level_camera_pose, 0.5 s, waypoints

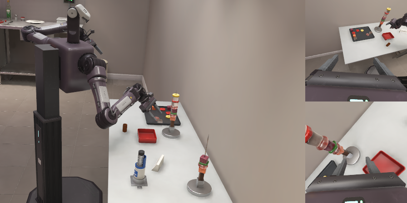R 106 807 1818, 68 73 -8, -48 36 -80, 59. L -348 576 2312, 73 67 -15, -21 0 -98, 110. Base. Camera 950, 4 37 93, 100 -10 0
R526702704568573492452536420059 L413644828573567485479500402110 B500500500

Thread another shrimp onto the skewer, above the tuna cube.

R520708754568572487465516408059
